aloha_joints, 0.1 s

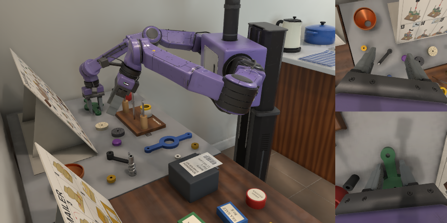R joints 105 6 35 47 -16 -80 112, 657 -159 14, 0 0 -100, 93 38 0, 40. L joints 108 65 89 114 -70 -97 -100, 548 262 215, 51 0 -86, 1 -100 0, 72. Torso joints 645. Base. Camera 489 1142 613, -13 -89 -44, -99 16 -2
[1.883, 1.133, 1.558, 1.993, -1.225, -1.701, -1.743, 0.76, 1.832, 0.108, 0.615, 0.816, -0.283, -1.391, 1.958, 0.43, 0.645, 0.000, 0.000, 0.000]

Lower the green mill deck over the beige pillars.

[1.883, 1.132, 1.558, 1.992, -1.225, -1.701, -1.743, 0.76, 1.829, 0.107, 0.615, 0.812, -0.284, -1.390, 1.952, 0.43, 0.645, 0.000, 0.000, 0.000]
